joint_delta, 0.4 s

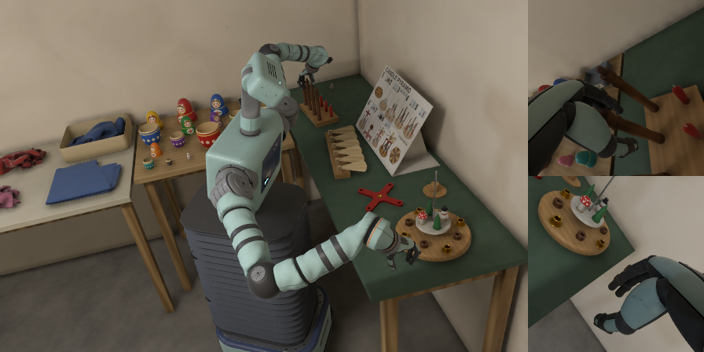R joints 56 65 -23 96 110 -88 15, 574 -272 943, 0 0 -100, 72 70 0, 35, tips 12 15 104, 18 63 106, 4 63 105. L joints 80 141 -113 81 116 -92 140, 21 767 939, 2 -1 -100, 92 -39 3, 37, tips 12 -15 105, 18 -64 106, 3 -64 105. Torso joints 179. Base. Camera 674 -1178 1897, -37 74 -57, 93 34 -16

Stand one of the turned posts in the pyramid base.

R499500500500500500500499t500500500i500500500m500500500 L479479465505496565495488t501492499i500508499m500504500 B500500500
